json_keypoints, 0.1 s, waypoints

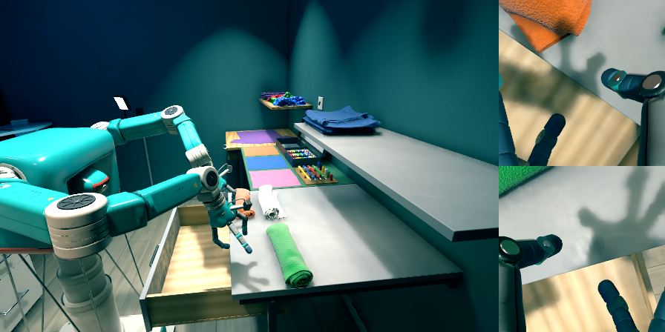R 601 -181 843, 37 7 -93, -83 -43 -36, 48, tips 0 -31 123, 96 0 108, 0 31 123, -96 0 109. L 563 35 842, 37 7 -93, 93 -10 36, 48, tips 0 31 123, 93 0 111, 0 -31 123, -96 0 108. Base. Camera 625 -837 1298, 3 94 -33, 100 -5 -3
{"right": {"points": [557.1, -189.5, 954.1, 629.2, -166.4, 855.0, 572.9, -196.0, 830.6], "thumb": [0.0, -30.9, 122.9], "index": [95.9, 0.0, 108.4], "middle": [0.0, 30.5, 122.7], "ring": [-95.9, 0.0, 108.9]}, "left": {"points": [518.7, 26.7, 953.6, 594.6, 31.5, 854.7, 531.2, 38.0, 830.0], "thumb": [0.0, 30.9, 123.4], "index": [93.3, 0.0, 111.1], "middle": [0.0, -30.9, 123.3], "ring": [-96.2, 0.0, 108.0]}, "base": [0.0, 0.0, 0.000]}

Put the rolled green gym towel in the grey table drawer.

{"right": {"points": [559.6, -189.7, 952.3, 630.9, -166.7, 852.7, 575.2, -195.8, 828.8], "thumb": [0.0, -31.0, 122.9], "index": [95.4, 0.0, 109.0], "middle": [0.0, 30.6, 122.7], "ring": [-95.9, 0.0, 109.2]}, "left": {"points": [521.2, 26.5, 951.8, 596.2, 31.4, 852.4, 533.6, 37.9, 828.3], "thumb": [0.0, 30.6, 123.2], "index": [95.8, 0.0, 108.7], "middle": [0.0, -30.6, 123.1], "ring": [-96.6, 0.0, 107.7]}, "base": [86.8, 1.3, -0.085]}
